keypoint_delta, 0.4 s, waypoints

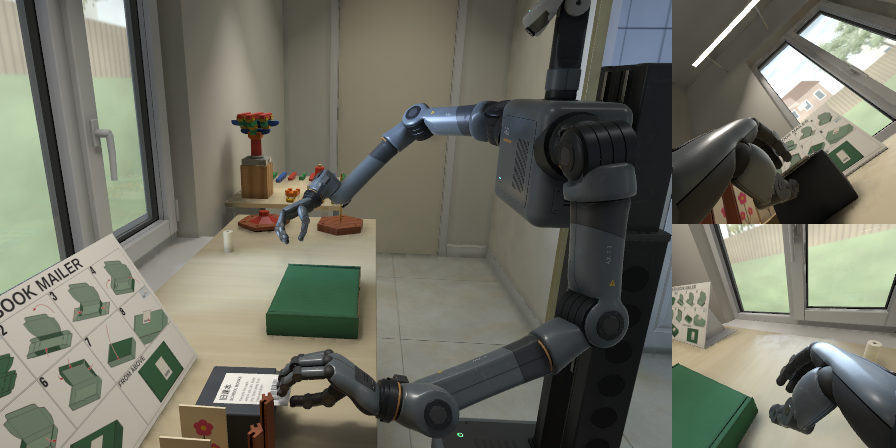R -121 431 1292, 6 74 -67, -100 1 -8, 26, tips 16 25 124, 25 68 124, 6 68 124, -14 68 121. L -63 466 624, -91 41 3, 41 91 -2, 25, tips 17 -26 124, 25 -68 125, 6 -68 125, -14 -68 121. Base. Camera 1242, 0 29 96, 100 -1 0

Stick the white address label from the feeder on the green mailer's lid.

R500500500496500500505500500t500500500i500500500m500500500r500500500 L492499500498497500502505500t500500500i500500500m500501500r500500500 B500500500
